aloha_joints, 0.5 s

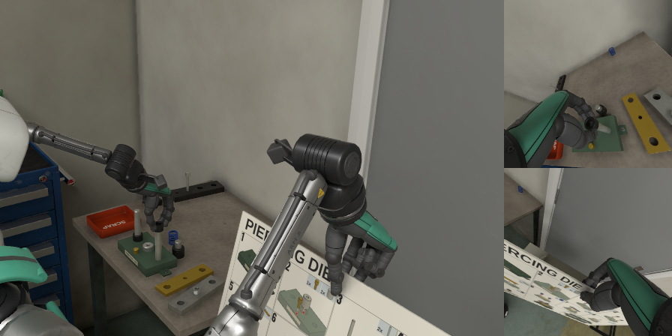R joints 112 76 -64 90 87 -105 12, 443 -439 403, -18 -1 -98, 98 2 -18, 0, tips 16 39 124, 25 50 125, 6 52 124, -10 43 56, -22 42 51. L joints 115 63 -117 112 57 -66 79, 535 276 128, -1 0 -100, -94 -35 1, 19, tips 15 -29 124, 24 -62 125, 6 -64 125, -10 -42 56, -22 -42 51. Torso joints 259. Base. Camera -98 -944 907, 55 73 -42, 81 -58 4
[2.002, 1.096, -2.042, 1.959, 1.001, -1.160, 1.380, 0.20, 0.015, -0.029, 0.124, 0.024, -0.062, 0.125, 0.006, -0.064, 0.125, -0.010, -0.042, 0.056, -0.022, -0.042, 0.051, 1.947, 1.320, -1.111, 1.569, 1.523, -1.841, 0.210, 0.00, 0.016, 0.039, 0.124, 0.025, 0.050, 0.125, 0.006, 0.052, 0.124, -0.010, 0.043, 0.056, -0.022, 0.042, 0.051, 0.259, 0.000, 0.000, 0.000]

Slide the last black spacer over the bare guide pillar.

[1.888, 1.076, -2.067, 1.930, 0.886, -1.084, 1.459, 0.04, 0.017, -0.046, 0.118, 0.023, -0.055, 0.123, 0.006, -0.055, 0.121, -0.011, -0.042, 0.056, -0.021, -0.041, 0.051, 1.950, 1.316, -1.110, 1.567, 1.523, -1.846, 0.211, 0.00, 0.026, 0.075, 0.104, 0.016, 0.027, 0.113, 0.005, 0.037, 0.117, -0.011, 0.042, 0.056, -0.021, 0.041, 0.051, 0.259, 0.000, 0.000, 0.000]
